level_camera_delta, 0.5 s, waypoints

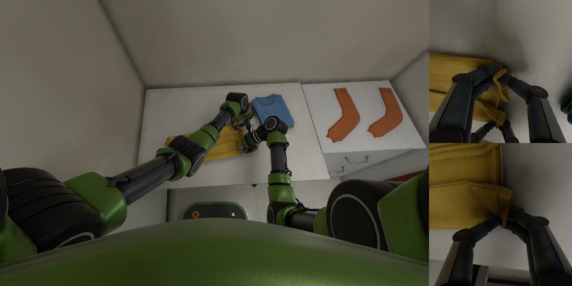R 157 860 343, -8 100 2, 97 7 21, 0, tips 0 -5 141, 12 9 144, -12 7 144. L 128 859 475, -15 99 -3, 97 15 21, 0, tips 0 5 141, 12 -9 145, -12 -8 144. Base. Camera 1657, 0 91 40, 100 0 0

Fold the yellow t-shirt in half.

R493470497502500498500t500520488i500480490m500482491 L491469498501500496501t500478486i500521489m500520489
